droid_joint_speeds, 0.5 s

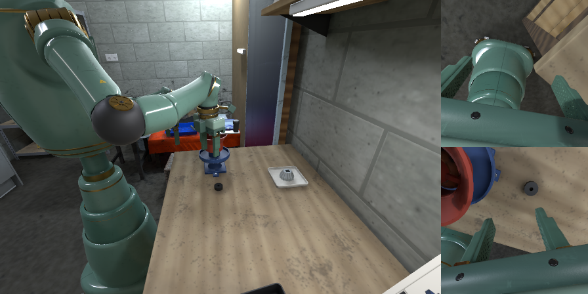R joints 11 61 -18 114 101 -118 -117, 347 -392 150, -1 -1 -100, 11 -99 0, 56. L joints 23 -5 -48 88 61 -133 99, 347 -22 55, 0 0 -100, 0 -100 0, 110. Torso joints 469. Base. Camera 46 -913 473, 49 74 -46, 83 -56 -3

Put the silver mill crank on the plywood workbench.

[1.01, -0.26, -0.72, -0.08, 0.45, -0.45, 1.61, 0.49, 0.00, 0.00, 0.00, 0.00, 0.00, 0.00, 0.00, 0.00, 0.000, 0.000, 0.000, 0.000]
